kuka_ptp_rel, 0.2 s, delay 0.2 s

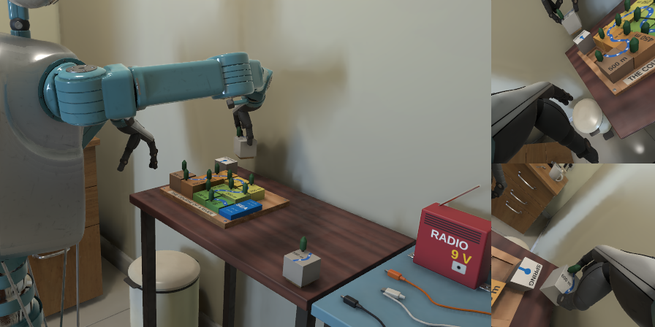R joints 108 23 -110 57 120 -43 -42, 695 -129 128, 15 -8 -99, 46 89 0, 30, tips 15 16 124, 15 77 125, 7 43 64. L joints 27 -11 -32 121 -18 -115 22, 435 44 58, -17 0 -99, -99 0 17, 96, tips 15 12 123, 21 -106 124, 4 -106 125. Torso joints 215. Base. Camera -431 -1052 559, 73 60 -33, 64 -76 5

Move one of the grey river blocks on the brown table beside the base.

R: PTP_REL {A1 0.10, A2 -0.17, A3 -6.45, A4 1.66, A5 -6.95, A6 5.84, A7 14.86}
R: GRIP(14.7)
